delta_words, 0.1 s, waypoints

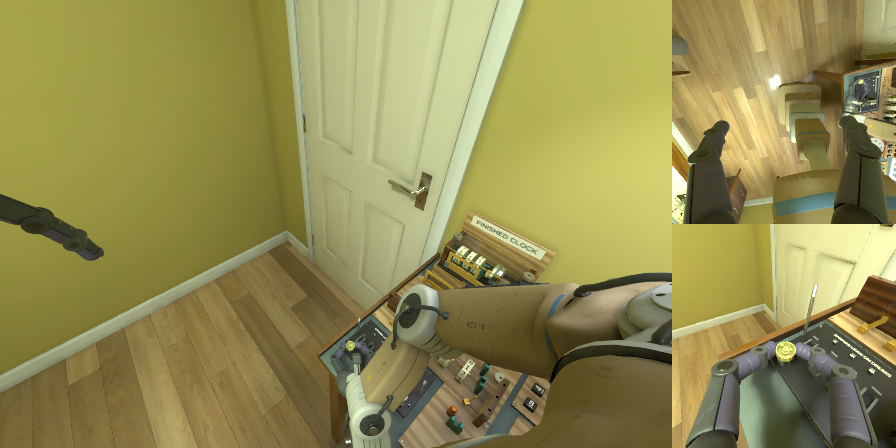R 38 711 339, -10 41 91, 99 1 11, 17, tips 0 -15 146, 0 19 146. L -331 211 169, 0 100 0, 87 0 50, 126, tips 0 75 146, 0 -74 147. Base. Head -30 40. Camera 741, 0 65 76, 100 0 0

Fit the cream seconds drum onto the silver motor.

R right 1 tipaway 0 close 16t500507498i500490497 L left 1 B500500500 E505498
